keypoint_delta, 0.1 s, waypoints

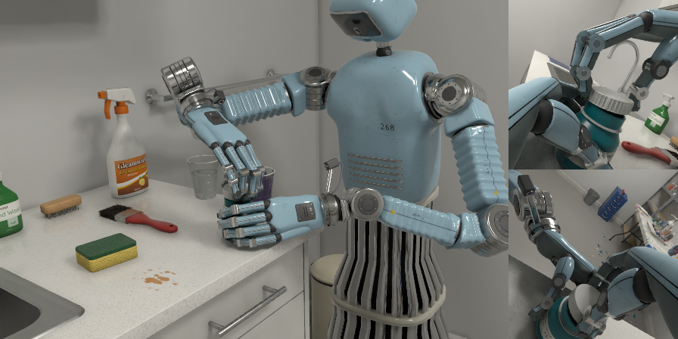R -53 314 1012, -11 99 7, 66 12 -74, 52, tips 16 67 128, 24 136 127, 6 135 127, -11 130 123, -28 148 106. L -44 380 1014, -74 34 58, 66 19 73, 68, tips 16 -48 129, 25 -133 128, 6 -133 128, -11 -131 122, -27 -130 106. Camera 420, -1 27 96, 100 4 0

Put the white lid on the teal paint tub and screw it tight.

R498504501511502491492499512t501515497i498489501m500488499r500501500l500501500 L500500500490498490509503510t501486500i499515500m500508500r500503500l500500500
